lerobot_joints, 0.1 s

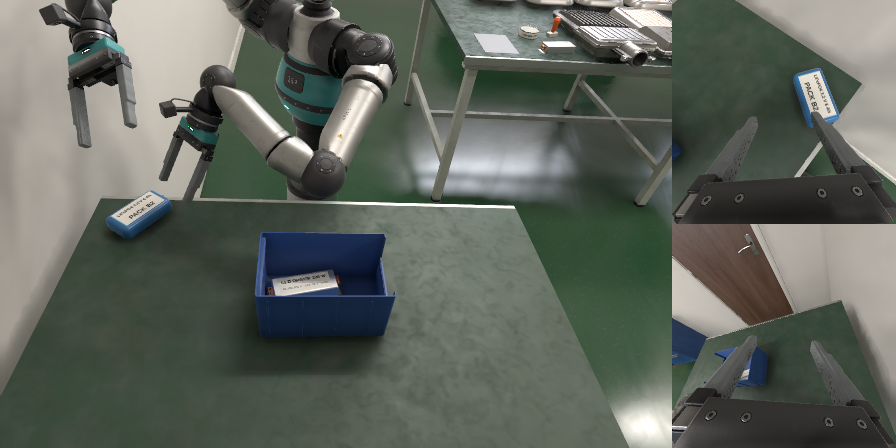R joints 137 7 -147 74 -150 -31 143, 563 93 328, 41 75 -52, 60 -65 -46, 80. L joints 64 25 -64 120 -139 106 74, 440 26 109, 55 -3 -83, -2 -100 2, 79. Torso joints 144. Camera 793 753 737, -56 -46 -69, -68 73 7
{"right_j1.pos": 137.3, "right_j2.pos": 6.9, "right_j3.pos": -147.3, "right_j4.pos": 73.7, "right_j5.pos": -150.2, "right_j6.pos": -31.5, "right_j7.pos": 142.6, "right_grip.pos": 100, "left_j1.pos": 64.2, "left_j2.pos": 25.3, "left_j3.pos": -63.7, "left_j4.pos": 120.4, "left_j5.pos": -138.9, "left_j6.pos": 106.0, "left_j7.pos": 73.7, "left_grip.pos": 99, "t1.pos": 144.1}

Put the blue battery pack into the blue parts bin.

{"right_j1.pos": 137.2, "right_j2.pos": 6.9, "right_j3.pos": -147.3, "right_j4.pos": 73.7, "right_j5.pos": -150.2, "right_j6.pos": -31.4, "right_j7.pos": 142.5, "right_grip.pos": 100, "left_j1.pos": 70.8, "left_j2.pos": 16.0, "left_j3.pos": -73.3, "left_j4.pos": 109.3, "left_j5.pos": -136.8, "left_j6.pos": 105.1, "left_j7.pos": 85.0, "left_grip.pos": 99, "t1.pos": 144.9}
